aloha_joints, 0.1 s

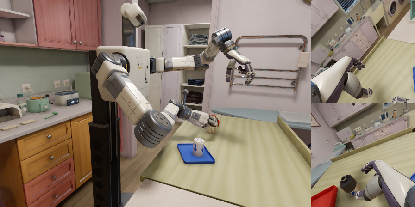R joints 55 25 -94 120 -11 -69 151, 468 103 971, 29 82 -50, 94 -34 0, 65, tips 15 9 125, 23 88 126, 6 90 125, -10 40 65, -21 39 59. L joints 94 28 -69 97 69 -87 45, 586 47 1203, 0 0 -100, -94 35 0, 69, tips 15 -6 124, 23 -89 125, 6 -91 125, -10 -40 66, -21 -39 59. Torso joints 747. Base. Camera 526 -860 1281, -34 91 -23, 93 35 3
[1.638, 0.495, -1.204, 1.697, 1.200, -1.516, 0.794, 0.72, 0.015, -0.006, 0.124, 0.023, -0.089, 0.125, 0.006, -0.091, 0.125, -0.010, -0.040, 0.066, -0.021, -0.039, 0.059, 0.959, 0.428, -1.632, 2.094, -0.194, -1.210, 2.630, 0.68, 0.015, 0.009, 0.125, 0.023, 0.088, 0.126, 0.006, 0.090, 0.125, -0.010, 0.040, 0.065, -0.021, 0.039, 0.059, 0.747, 0.000, 0.000, 0.000]

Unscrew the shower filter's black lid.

[1.555, 0.628, -1.206, 1.809, 1.259, -1.401, 0.634, 0.71, 0.015, -0.003, 0.124, 0.023, -0.091, 0.125, 0.006, -0.090, 0.125, -0.010, -0.041, 0.066, -0.021, -0.039, 0.060, 0.928, 0.400, -1.627, 2.043, -0.222, -1.189, 2.631, 0.79, 0.015, 0.001, 0.125, 0.023, 0.092, 0.126, 0.006, 0.092, 0.125, -0.010, 0.040, 0.065, -0.021, 0.039, 0.060, 0.748, 0.000, 0.000, 0.000]
